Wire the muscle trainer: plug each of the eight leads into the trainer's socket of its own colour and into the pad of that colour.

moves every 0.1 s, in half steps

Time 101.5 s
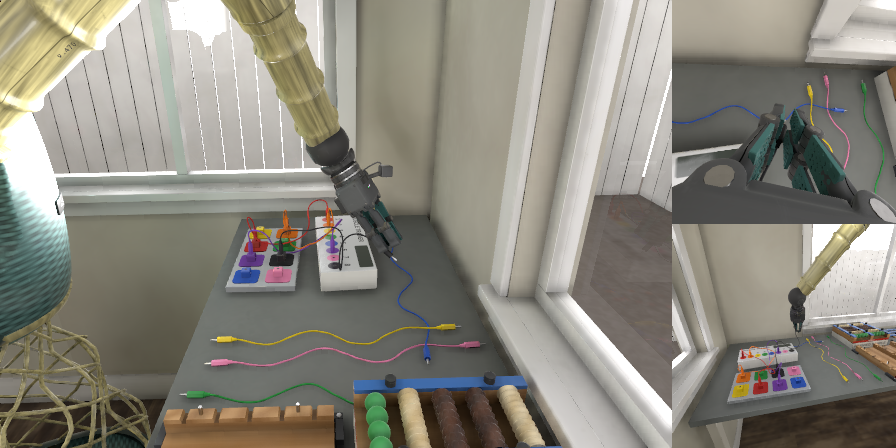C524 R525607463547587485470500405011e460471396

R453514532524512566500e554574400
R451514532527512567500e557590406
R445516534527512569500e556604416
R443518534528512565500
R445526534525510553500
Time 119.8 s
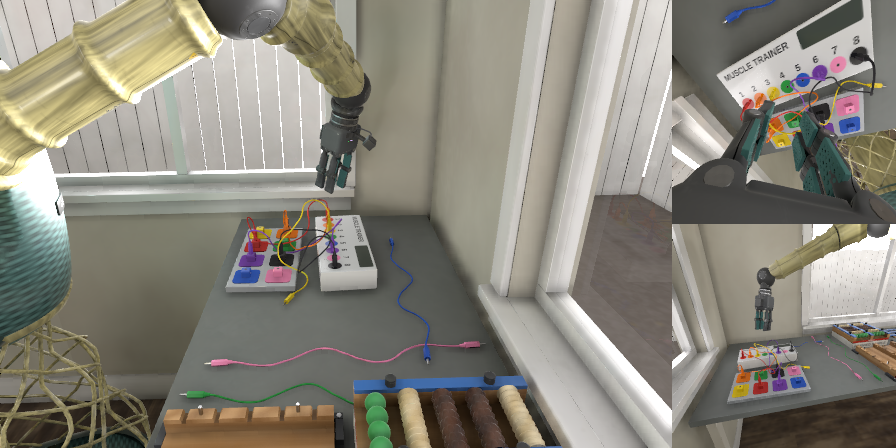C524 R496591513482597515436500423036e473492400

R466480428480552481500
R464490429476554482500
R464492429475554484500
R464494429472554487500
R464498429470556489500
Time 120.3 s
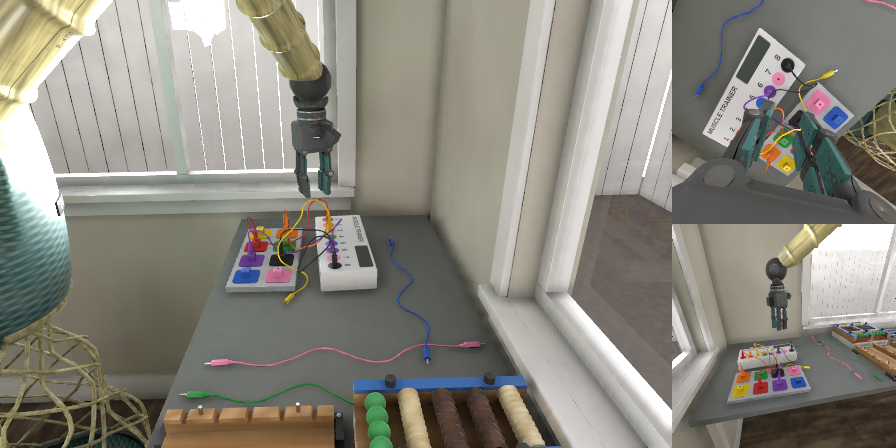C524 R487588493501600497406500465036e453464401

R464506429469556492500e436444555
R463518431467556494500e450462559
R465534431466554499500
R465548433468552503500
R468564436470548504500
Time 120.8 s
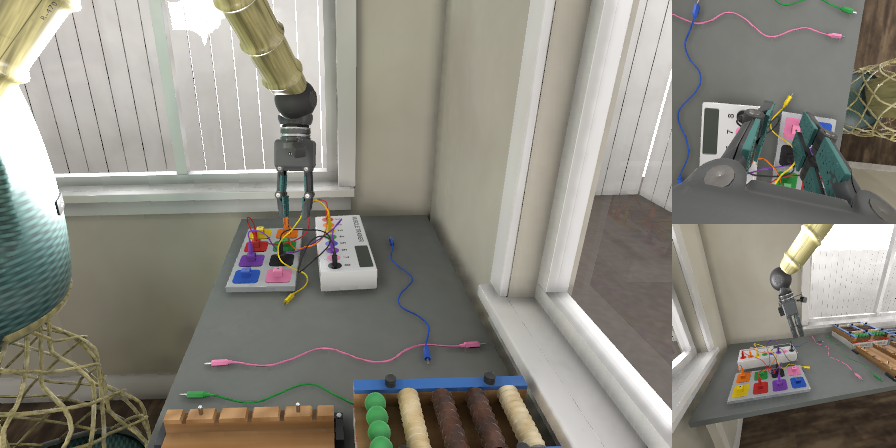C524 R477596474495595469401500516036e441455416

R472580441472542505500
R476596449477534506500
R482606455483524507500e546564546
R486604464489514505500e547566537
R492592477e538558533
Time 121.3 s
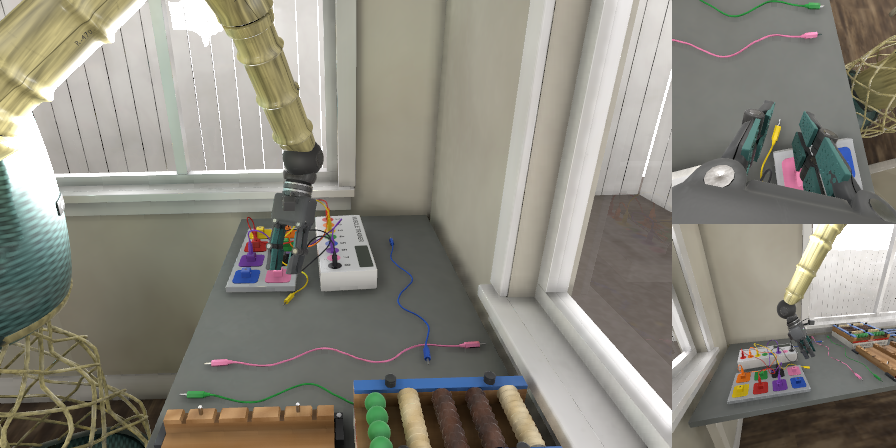C524 R472623462481588457408500539036e450469429

R495570489e526544528
R497546497e514528521
R500524500e507516511
R500508500e503506503
hold
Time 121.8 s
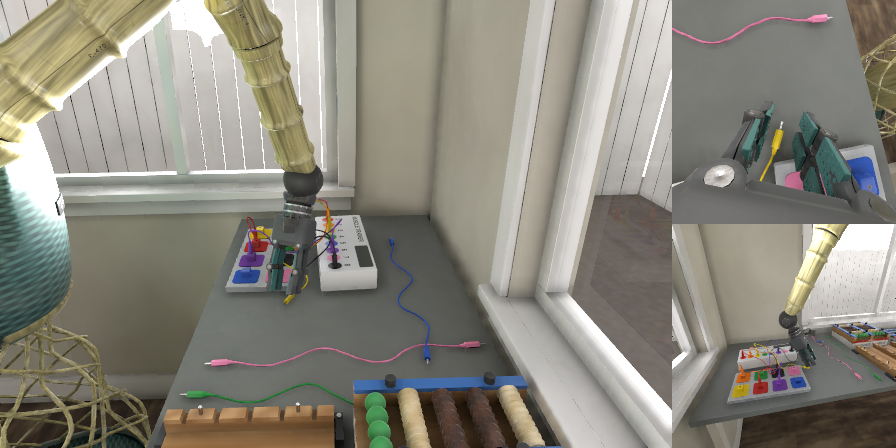C524 R472632461482588457408500539036e454476434

hold
hold
hold
R498512501500500500489
R498524499498500501485
R499528498
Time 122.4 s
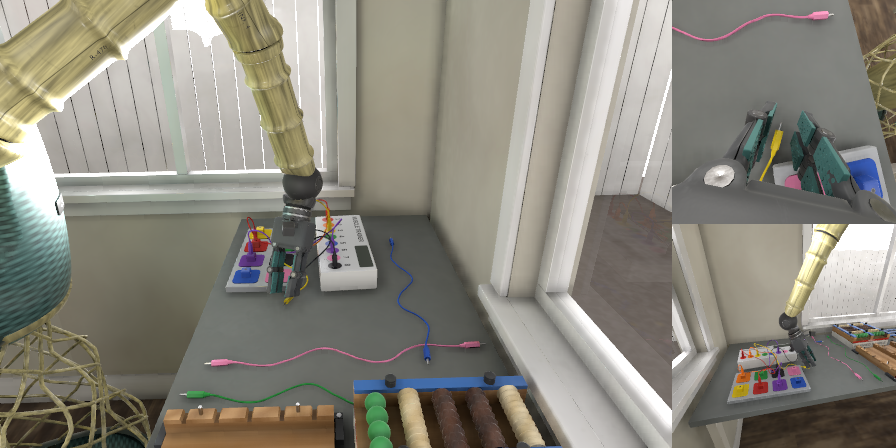C524 R471634461481588457408500539023e455478435

R500522500
R500514500
R500508500
hold
hold
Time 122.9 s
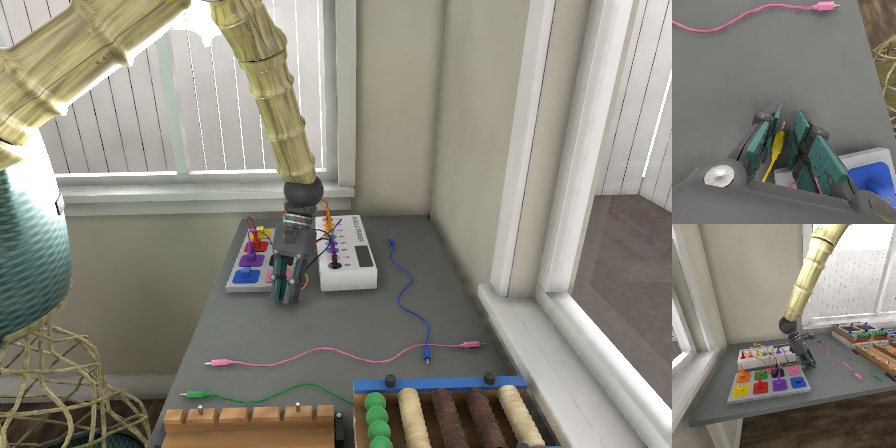C524 R471638461481588456408500539021e456480437

R500500500500500500479
hold
hold
hold
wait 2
R498480499
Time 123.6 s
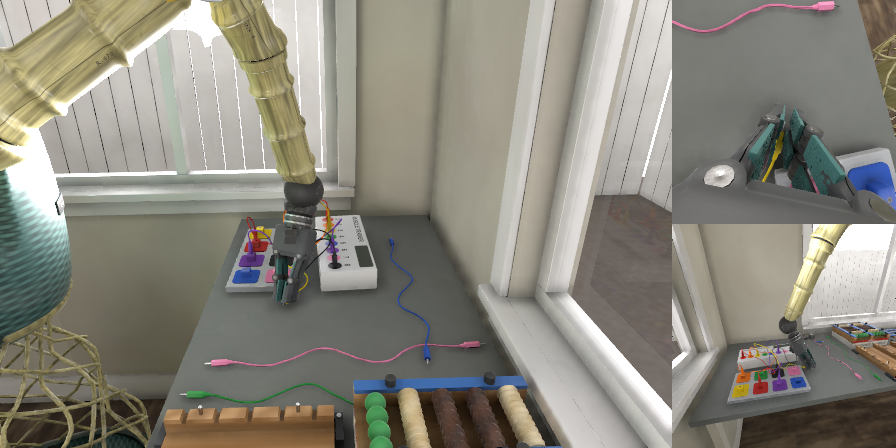C524 R471638461481588456408500539011e456480437

R493460489
R480450456500498500500e480450458
R466458422500496500500e478444444
R464492412500496500500
R469528424500494500500
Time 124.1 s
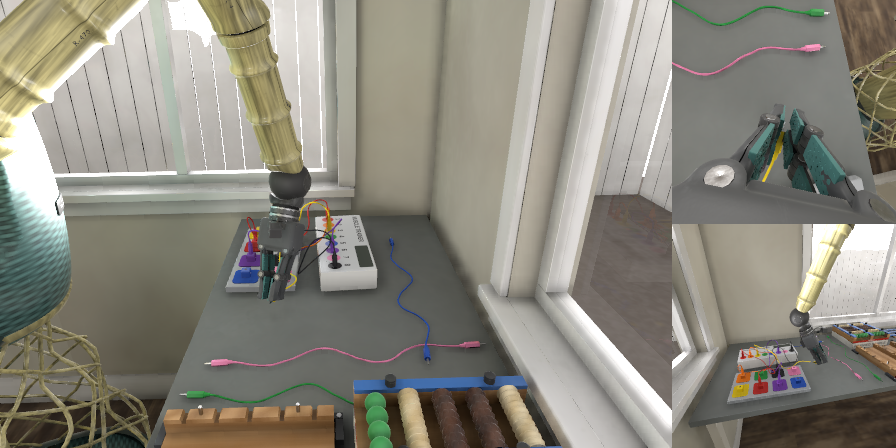C524 R465629447483588457407500537011e451469427

R482542455
R493534481498498501500
R498522494
R498516501500500500510
R499508502500500500505
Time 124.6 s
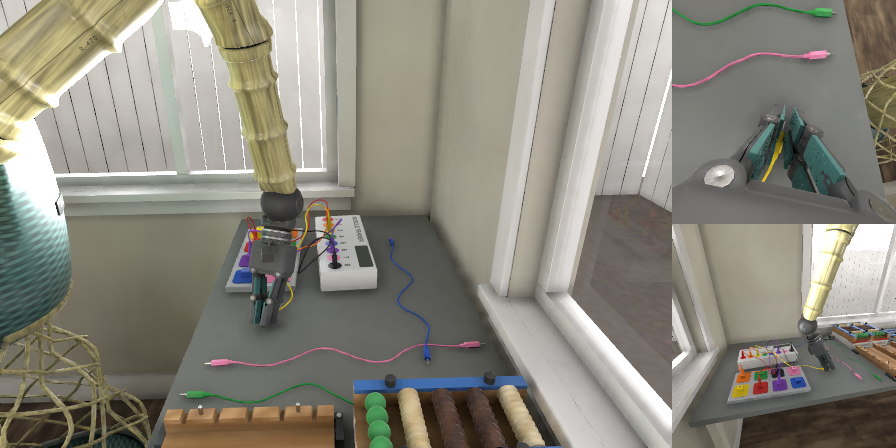C524 R463638440483588456406500535012e453473430

hold
R500500500500500500497
R500500500496500501500
R505498509474500509500
R508496521451500518500
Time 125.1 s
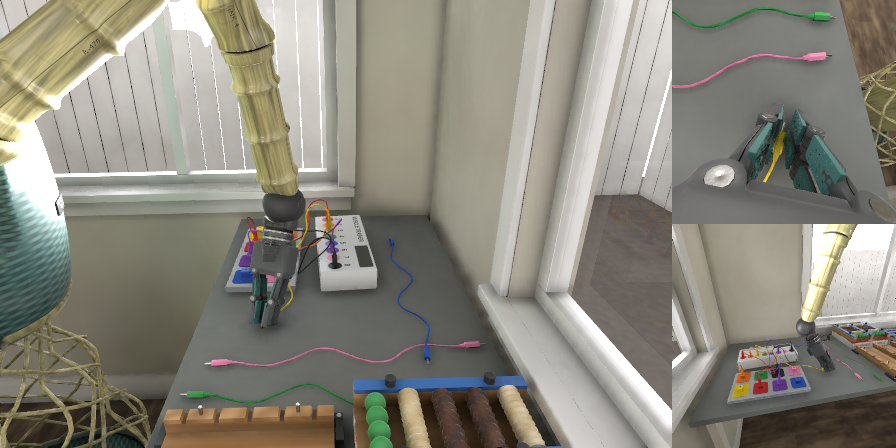C524 R463638441481584449406500535015e454476434

R509498526446500521500
R506498523453500519500e509580580
R504500515464500514500e508566558
R503500510474500509500e503548543
R502500506485500504500
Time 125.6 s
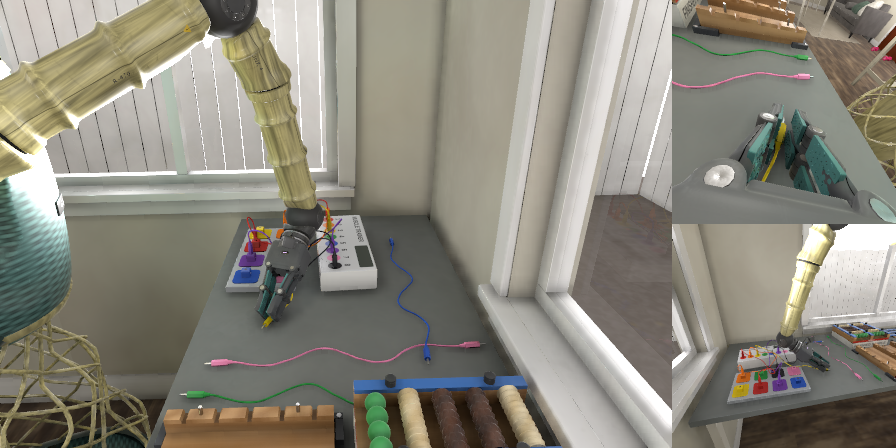C524 R465637446470555422406500535015e456494453

R501502502496500501485
R500500500500500500500
hold
hold
R498500501
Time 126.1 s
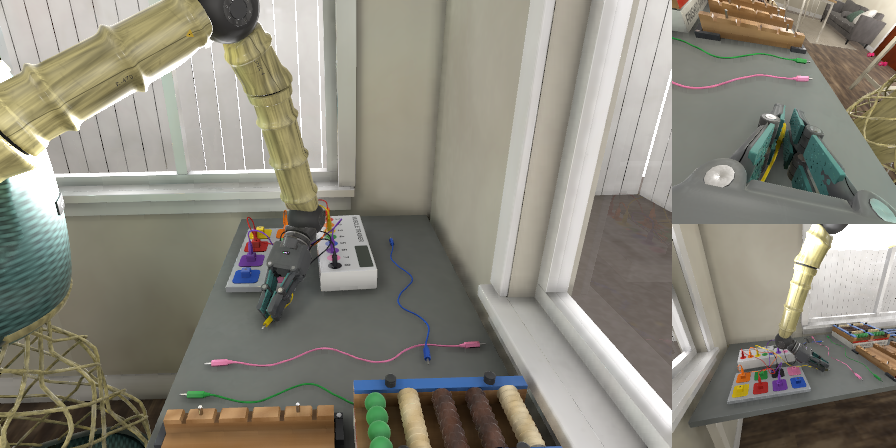C524 R465637446470553421406500535011e456495454

hold
hold
hold
R500482500
R500458500
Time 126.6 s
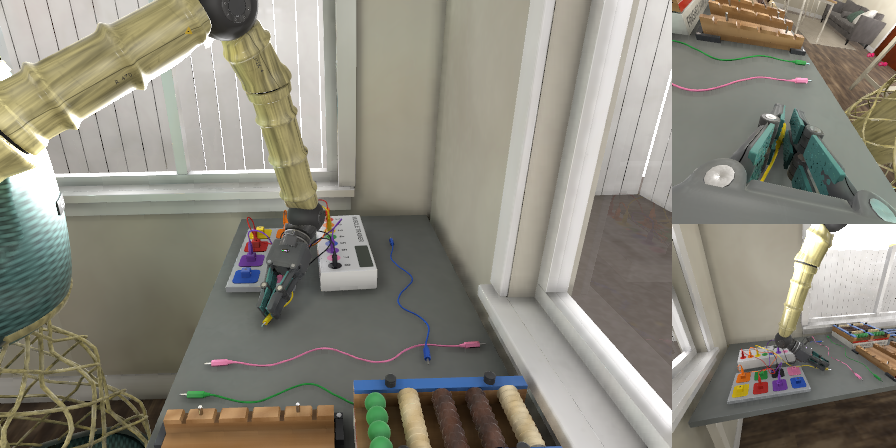C524 R465635446470553421406500535011e455494454

R497424505
R495398514502498499500e462420473
R492388531508488498500e447406471
R488390547514480496500e433402475
R485404560521470494500e427404474
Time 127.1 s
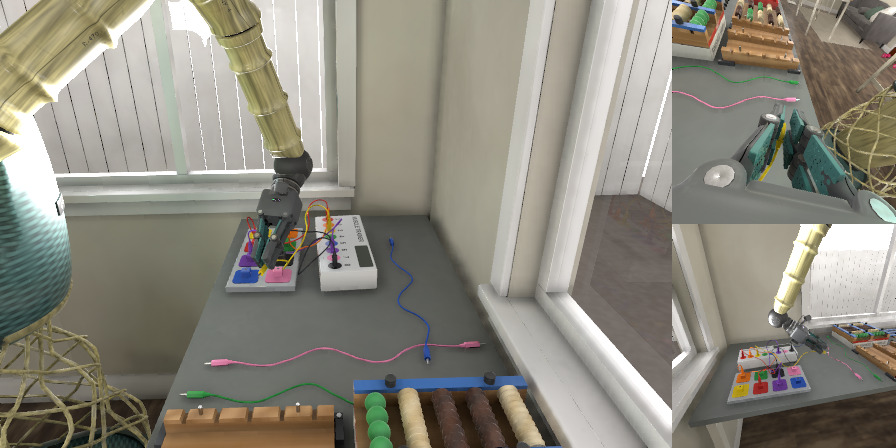C524 R463608454481560423403500524011e443472448

R482420569529460494500e429412468
R483442573534454497500
R485460575537452500500
R486478578540452504500
R489490580541450507500
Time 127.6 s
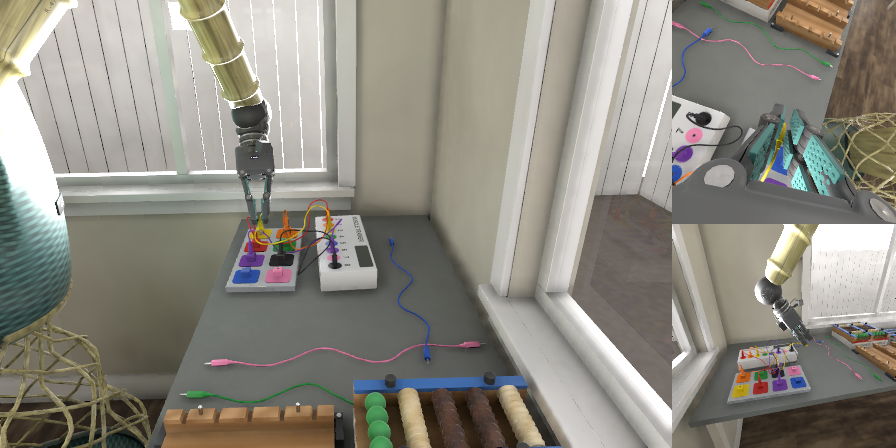C524 R459596475511583446402500480011e428453437

R491498579541448512500e522488436
R492504579540448516500
R494510578539448521500
R495510580537450523500
R495510582534450526500
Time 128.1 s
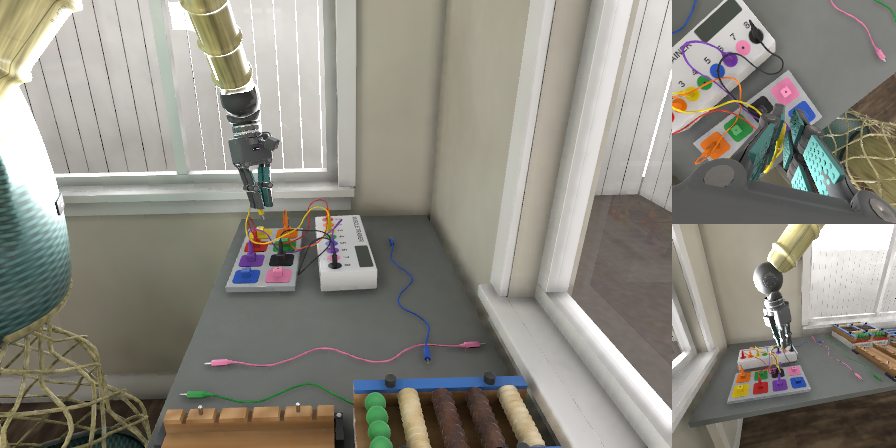C524 R456596497512598485423500436011e439455421

R496512584531450529500e601578437
R496514584527450532500
R498514585526450534500
R496514584523452537500
R494516585519452538500
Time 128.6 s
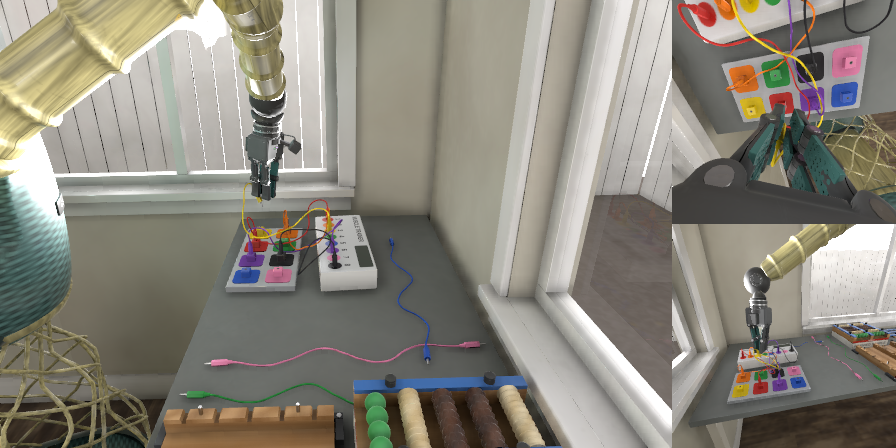C524 R455598520483598507461499408011e465480410

R492522585515454539500
R492532585511454541500e563652547
R491552579507458542500e549658565
R489574567504464538500e531650576
R493588541503478526500
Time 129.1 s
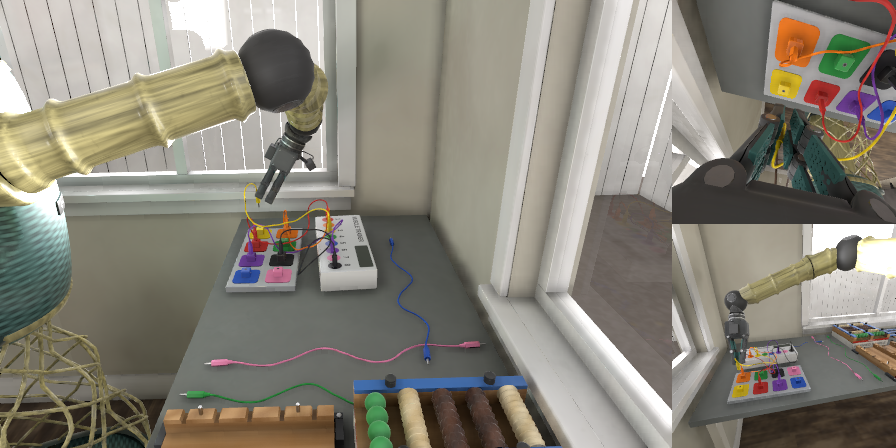C524 R452611540448586500499500400011e479519424

R494586516502490514500
R496564501
R499540498
R502518499
R500506500
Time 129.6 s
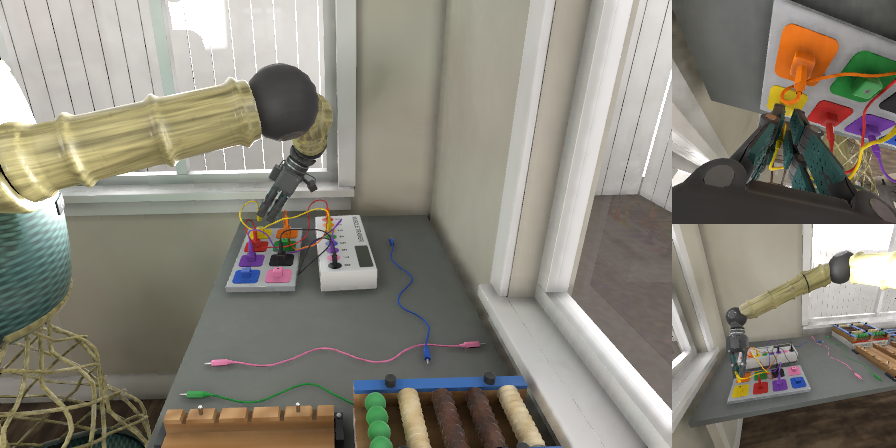C524 R452623541445584500501500400011e480531429

hold
hold
hold
hold
R498504501
R498508501
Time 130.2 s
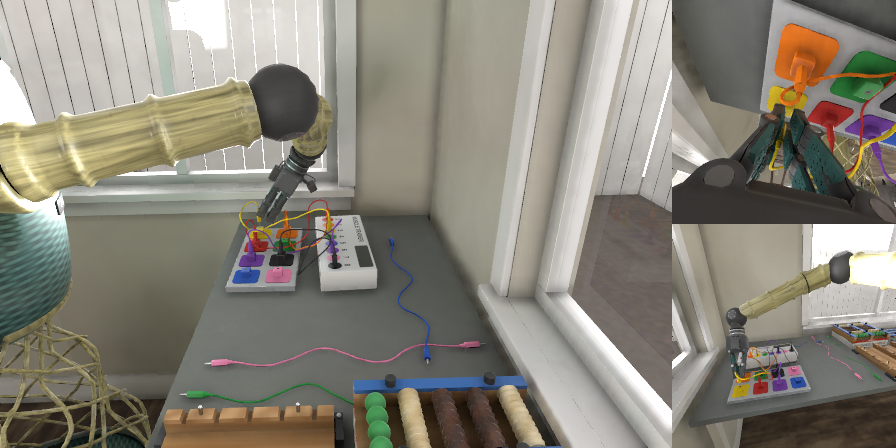C524 R452623541445584500501500400011e480531429

R499512502
R501510502
R500510500
R498510499
hold
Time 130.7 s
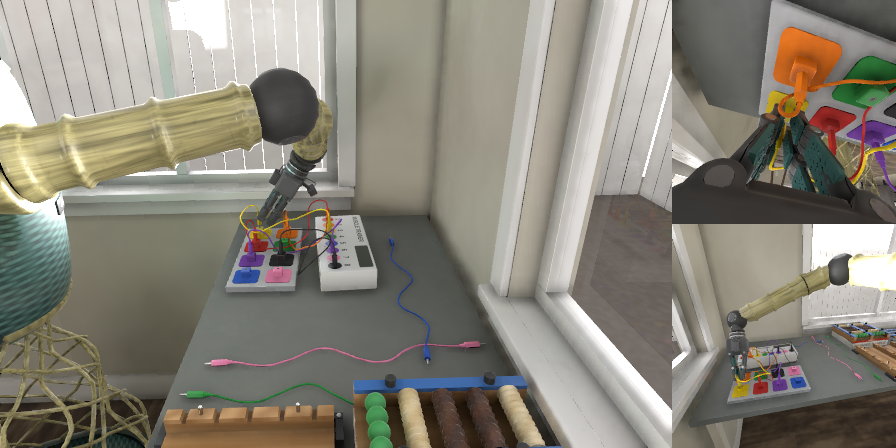C524 R452626541445584500501501400011e480533430

R500504500500500500500
hold
hold
R498508501
R498514501
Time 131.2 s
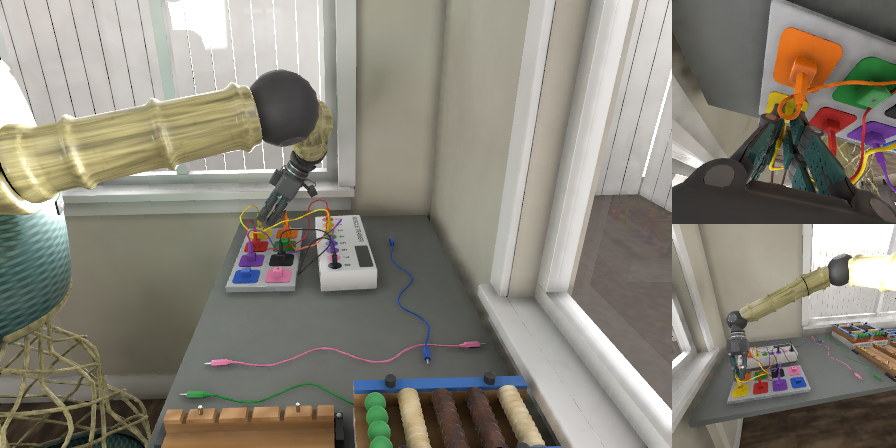C524 R452627542445583500501501400011e480533430

R498518499499500496500
R498518499
R499522498
R500526500
hold
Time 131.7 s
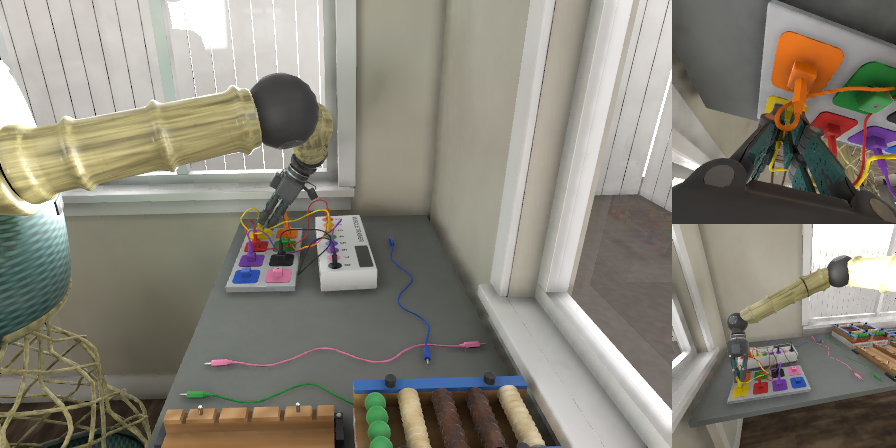C524 R452629541444583500501500400011e480534430

R498520501
R498516499
R498514499
R498506499501500498500e503506495
R498498499502500499500
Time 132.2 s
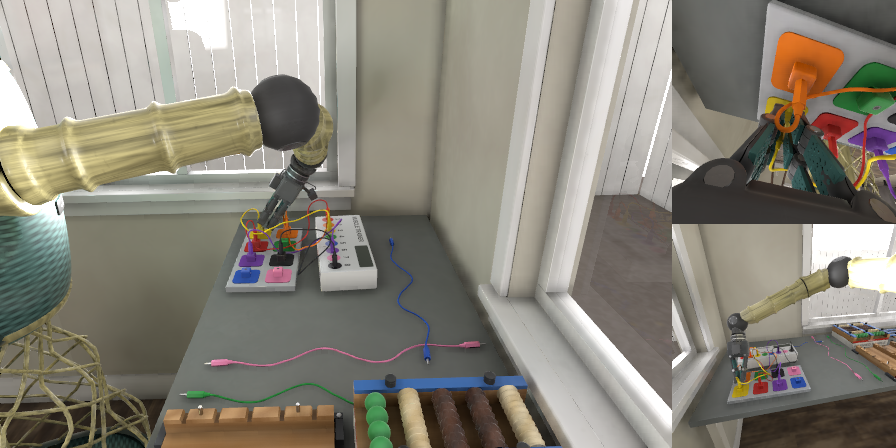C524 R452629541445583500501501400011e481535430

R498496499
hold
hold
R498498501500500500500
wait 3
R500500500
hold
hold
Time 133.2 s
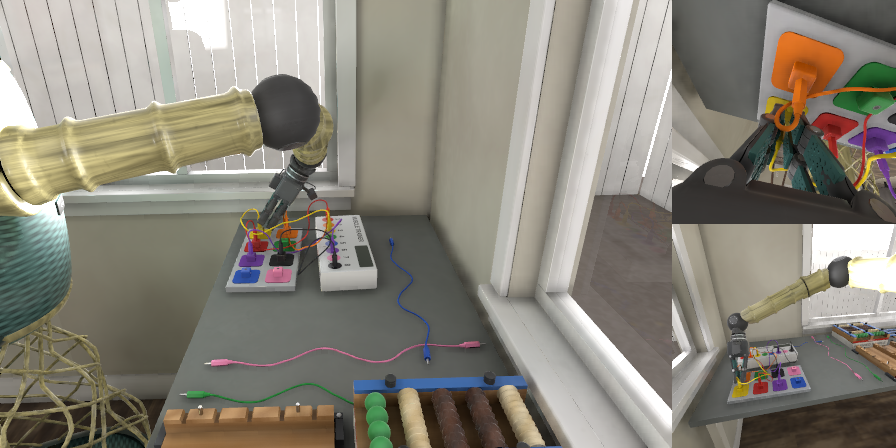C524 R452629541445584501501501400011e481535429

hold
R500500500500500500510
hold
hold
hold
R498494501
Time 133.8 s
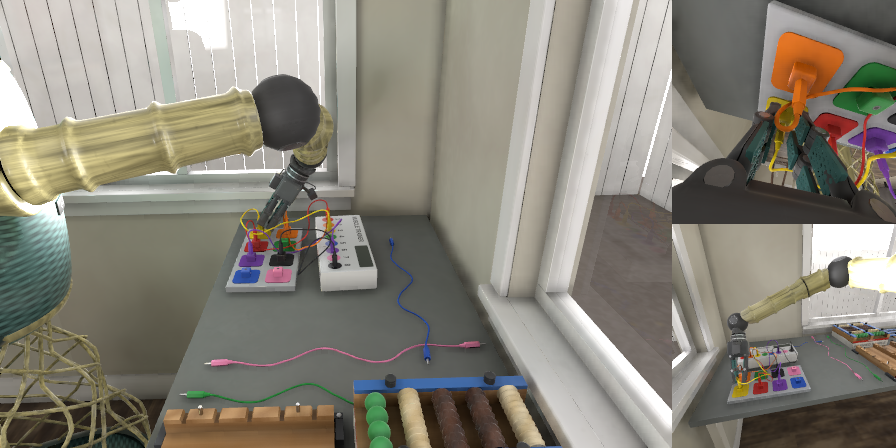C524 R452629541445584501501501400021e481535429

R498478501498500501500
R498452501
R500416500
R501388498499502498515e493436483
R504376493498506494500e490422472
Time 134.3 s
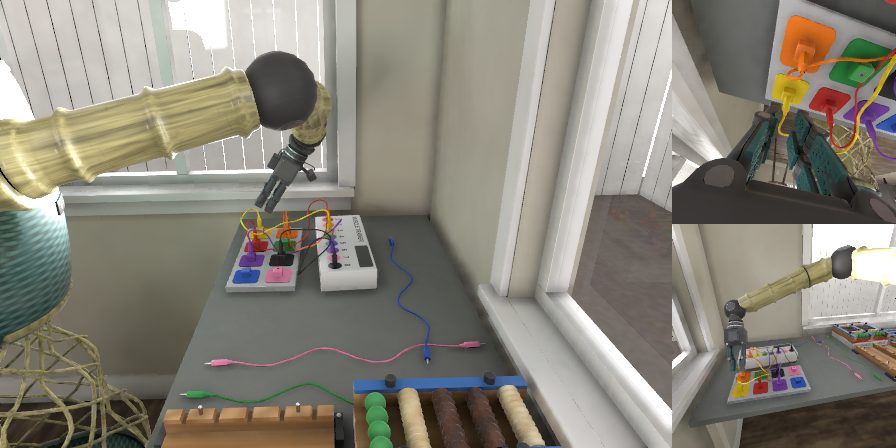C524 R452612541446584500500501400026e480524427

R509382481498514486500e487408460
R529420453497526474500
R550460424494538462500
R560482407491542459500
R561486405489542459500
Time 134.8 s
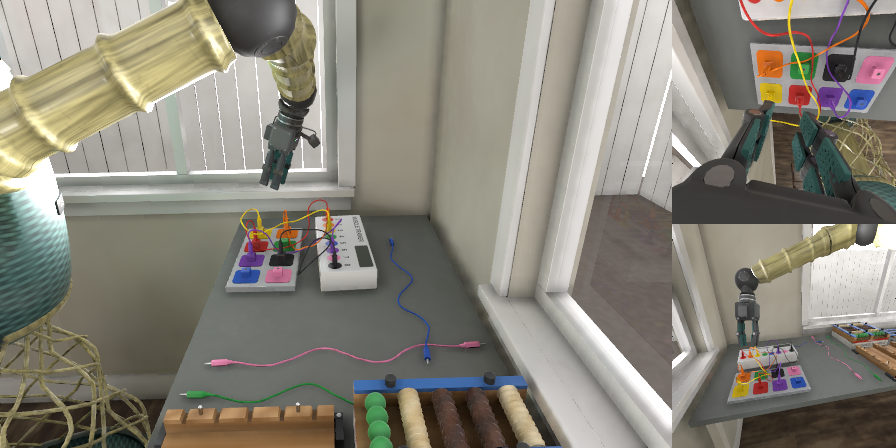C524 R462593526471595508473500404036e473495409

R562490407485542461500e446394455
R563490404479542462500e441402473
R563490404475540463500e438410492
R564490406474540464500
R562490408472540466500
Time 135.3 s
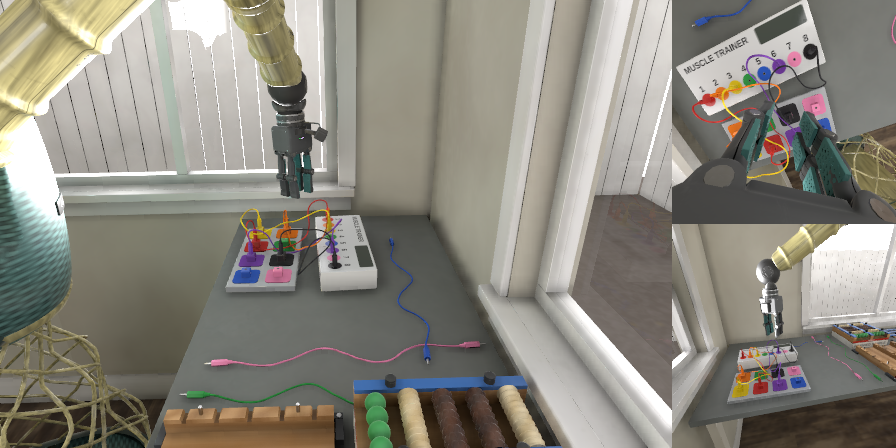C524 R479591500507600495438500422036e458469402

R562492408471540469500e445444536
R566496407467540472500e456462545
R566500409464538475500e466476557
R567504411463538477500e476492565
R568508413463538479500e489508567
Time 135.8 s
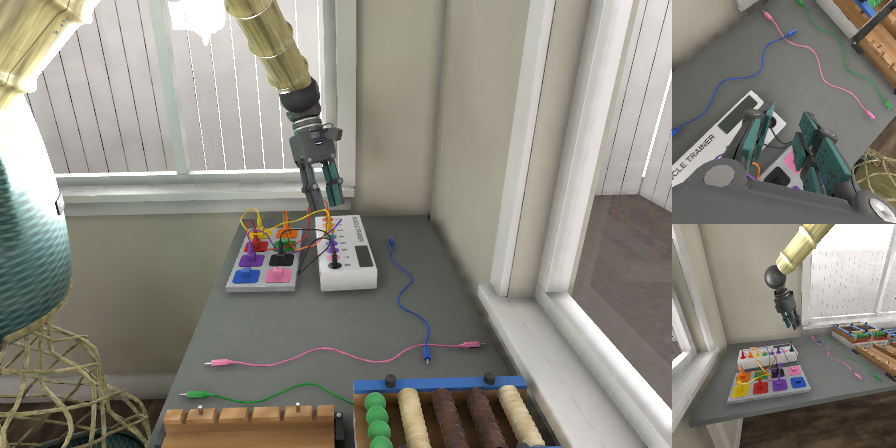C524 R496590475523589461414500449036e447460413

R568516413462538483500e502524568
R570522415461536486500e515540569
R571528417461534488500e529554567
R571534417462534490500e538568562
R571542417461534494500e548584555
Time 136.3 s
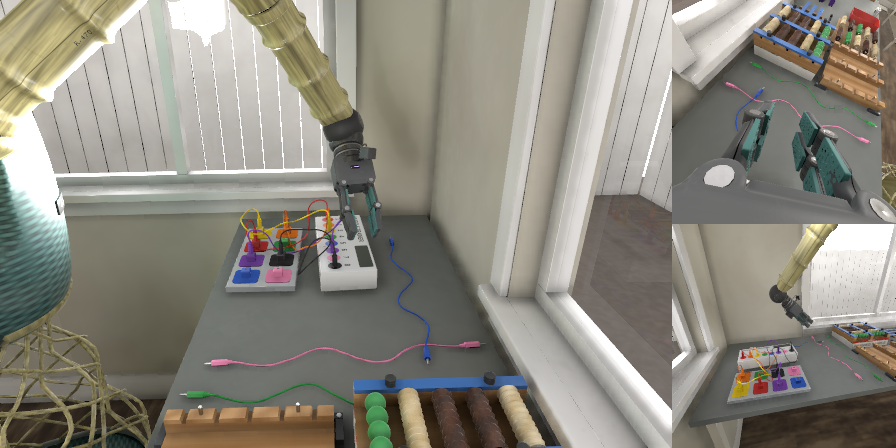C524 R515596451513568428402500482036e452471428

R571552418462530496500e556600547
R574560420464528497500e559610536
R570568423466524499500e559622527
R565580426471518502500
R557588435478512502500
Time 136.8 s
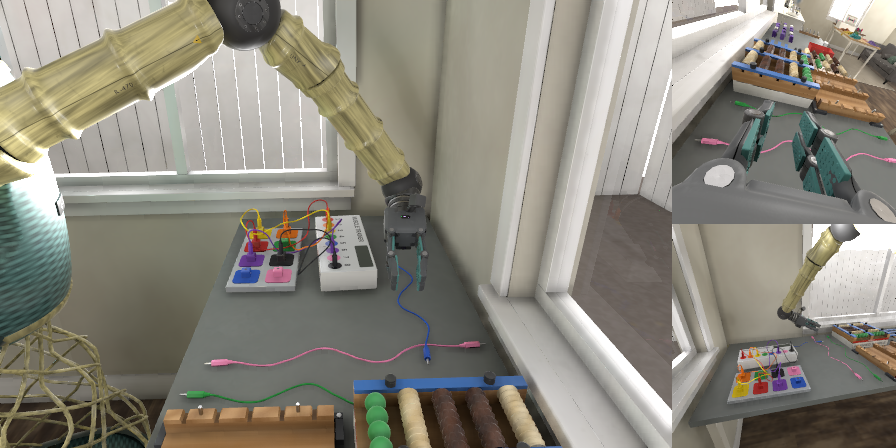C524 R535612429493543410400500507036e468501436

R543588451485506500500
R527580470
R513558486498498501500e519556501
R503538497e512534497
R500518500
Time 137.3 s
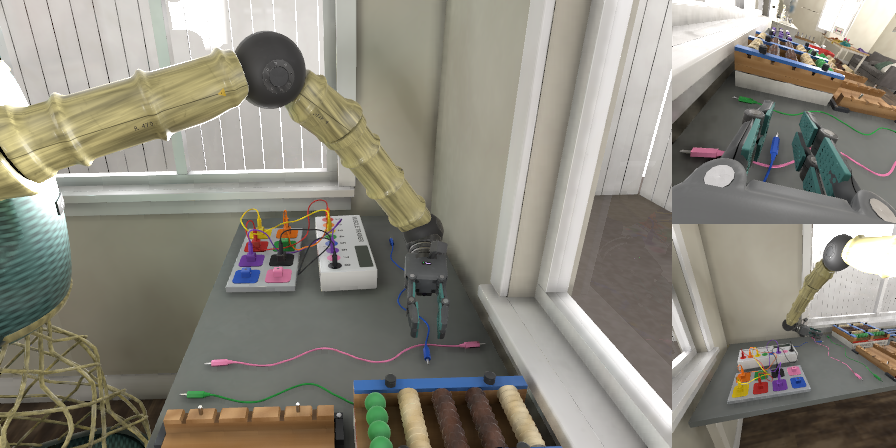C524 R542630421490537407401500510036e475520436

hold
R499500502
hold
hold
hold
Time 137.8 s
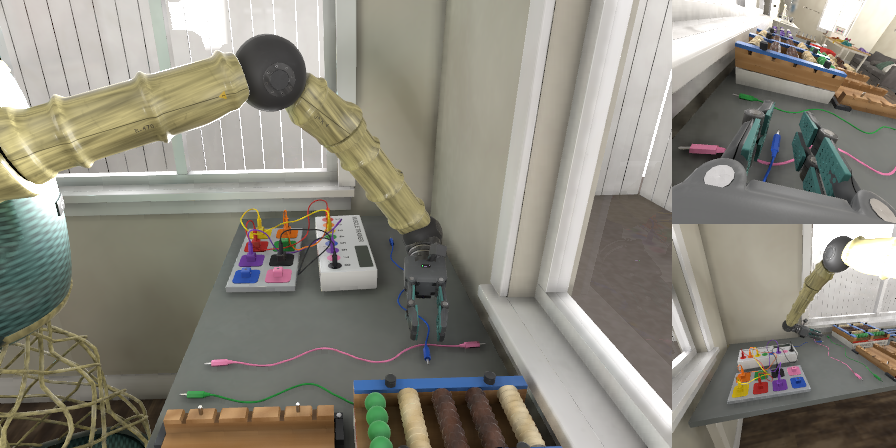C524 R542631421491537407400500510036e475520436

hold
R500516500500500500485
R500530500500498500481
R500532500
R500522500
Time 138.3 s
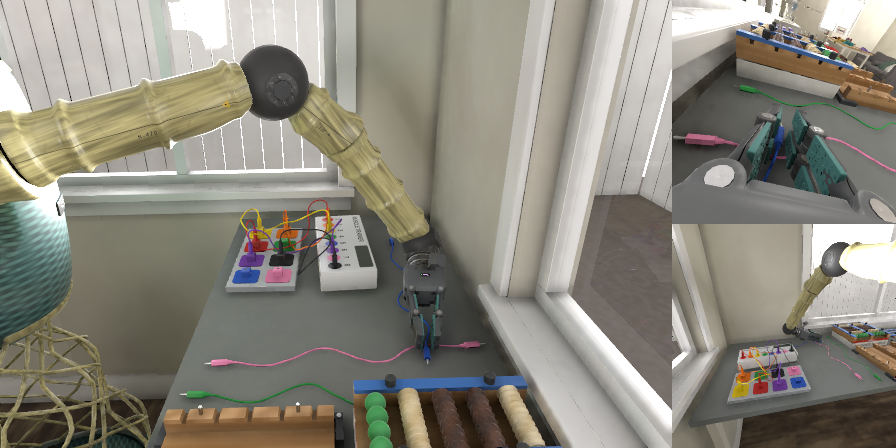C524 R542636421491537407400500509017e476524437

R498514501
R500508500
hold
R500502500500500500500
R500502500500500500483
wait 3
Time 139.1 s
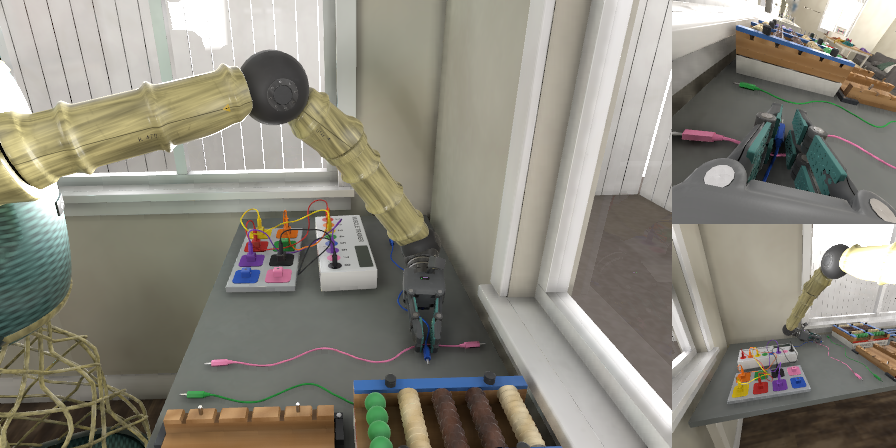C524 R542638421491536407400500509017e476526438

hold
hold
hold
hold
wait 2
R500484500
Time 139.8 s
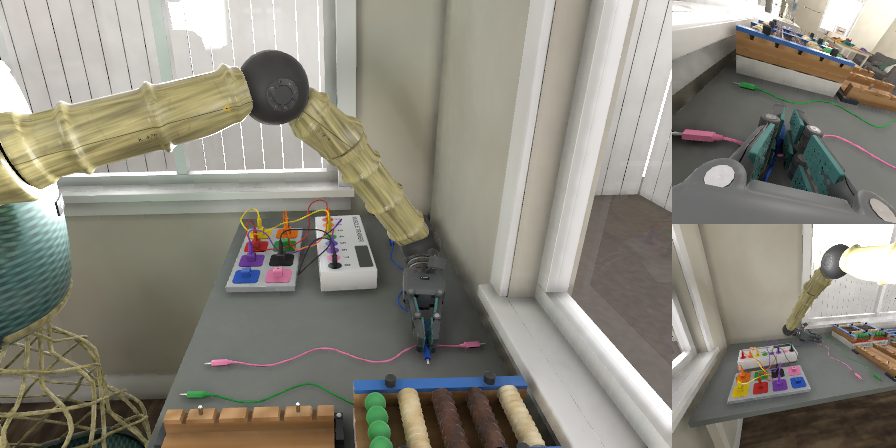C524 R542638421491536407400500509011e476526438

R500460500
R499420502e487436491
R495390505e480414487
R492374515502498499500e470400489
R485374523504496499500e462396492
